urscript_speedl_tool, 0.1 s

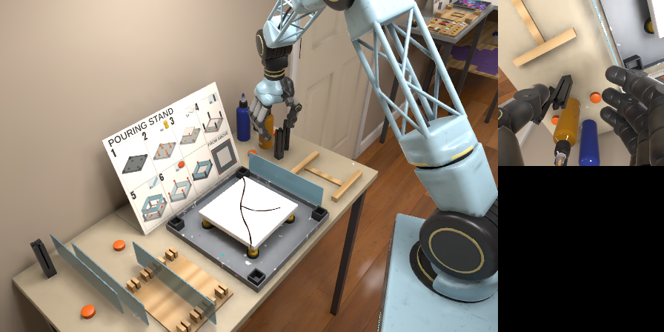R 82 721 1111, 5 100 3, -93 6 -37, 67, tips 0 -53 176, 30 38 178, 0 38 178, -30 39 179. Base. Camera 897, 0 62 78, 100 0 0

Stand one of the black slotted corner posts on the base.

speedl(in_tool([-0.131, -0.144, 0.006, 0.07, -0.01, -0.79]), a=5)
rq_move(173)
set_thumb([0.000, 0.031, 0.000])
set_index([0.000, -0.035, 0.000])
set_middle([0.000, -0.023, 0.000])
set_ring([0.000, -0.033, 0.000])
set_base([0.000, 0.000, 0.00])
